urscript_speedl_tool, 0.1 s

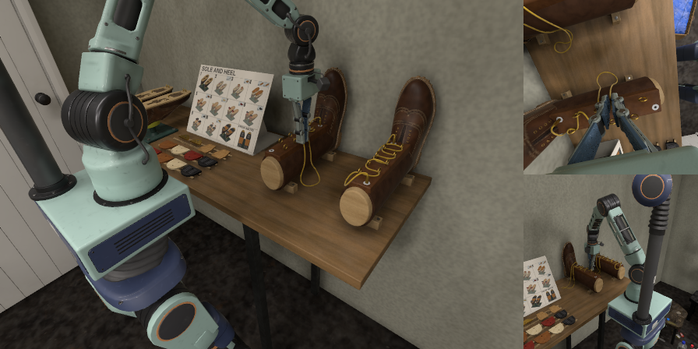R 88 375 776, 0 100 1, -66 1 -75, 6. Base. Camera 534, -4 54 84, 100 8 0

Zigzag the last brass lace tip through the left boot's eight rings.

speedl(in_tool([-0.003, 0.002, -0.005, 0.00, 0.04, 0.00]), a=5)
rq_move(255)
set_base([0.000, 0.000, 0.00])
